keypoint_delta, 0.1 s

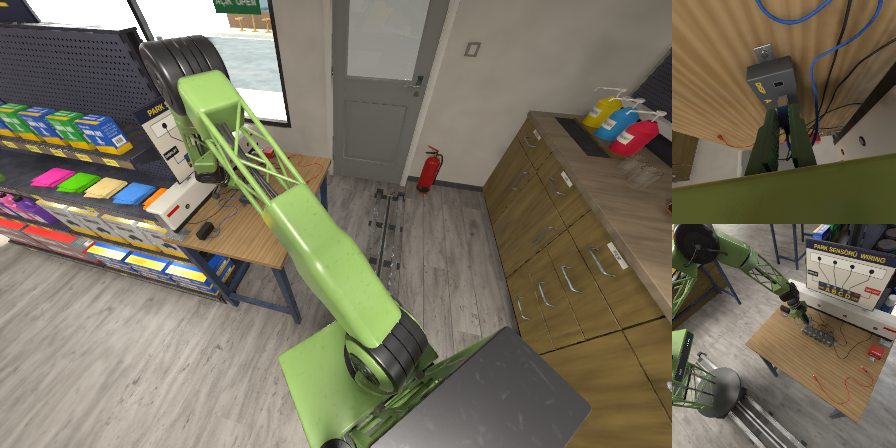R -469 724 849, 12 86 50, -97 0 23, 14. Base. Camera 1652, 0 76 65, 100 0 0

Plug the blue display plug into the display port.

R501512500489499502516499496
